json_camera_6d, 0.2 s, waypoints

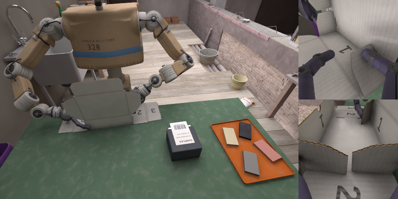R -311 82 815, 95 10 29, 16 66 -74, 126, tips 0 -81 141, 0 87 137. L -146 61 779, -76 65 9, 57 59 57, 46, tips 0 32 146, 0 -31 147. Base. Camera 615, -5 -75 -66
{"right": {"position": [-0.311, 0.082, 0.815], "rotation": [0.268, -0.746, -0.610, 0.158, 0.659, -0.735], "gripper": 0.126, "thumb": [0.000, -0.081, 0.141], "index": [0.000, 0.087, 0.137]}, "left": {"position": [-0.146, 0.061, 0.779], "rotation": [-0.317, -0.482, 0.817, 0.573, 0.588, 0.570], "gripper": 0.046, "thumb": [0.000, 0.032, 0.146], "index": [0.000, -0.031, 0.147]}, "base": [0.000, 0.000, 0.000]}

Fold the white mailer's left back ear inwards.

{"right": {"position": [-0.311, 0.083, 0.816], "rotation": [0.266, -0.750, -0.605, 0.156, 0.653, -0.741], "gripper": 0.126, "thumb": [0.000, -0.068, 0.147], "index": [0.000, 0.072, 0.145]}, "left": {"position": [-0.152, 0.071, 0.767], "rotation": [-0.341, -0.469, 0.815, 0.575, 0.582, 0.575], "gripper": 0.045, "thumb": [0.000, 0.031, 0.146], "index": [0.000, -0.031, 0.147]}, "base": [0.000, 0.000, 0.000]}
